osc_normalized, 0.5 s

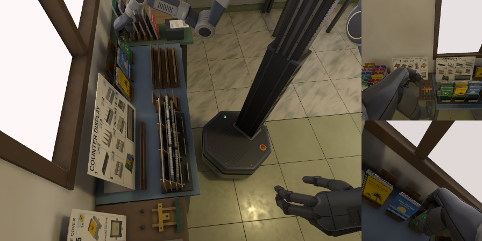R 366 -597 1014, -1 2 -100, 78 -63 -2, 11, tips 15 29 124, 15 65 125, 7 43 74, -10 40 66, -22 39 59. L 531 307 1286, -13 -55 -83, -93 34 -9, 57, tips 15 -11 124, 24 -82 125, 6 -83 125, -10 -40 66, -22 -39 60. Base. Camera 768 221 1750, -33 -36 -87, -72 69 -1

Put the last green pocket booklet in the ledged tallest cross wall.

[-0.152, -0.670, -0.135, 0.033, 0.039, 0.008, 0.79, 0.000, 0.000, 0.000, 0.000, 0.000, 0.000, 0.000, 0.000, 0.000, 0.000, 0.000, 0.000, 0.000, 0.000, 0.000, -0.001, -0.005, 0.002, 0.000, 0.000, 0.000, -0.18, 0.000, 0.000, 0.000, 0.000, 0.000, 0.000, 0.000, 0.000, 0.000, 0.000, 0.000, 0.000, 0.000, 0.000, 0.000, 0.000, 0.000, 0.000]
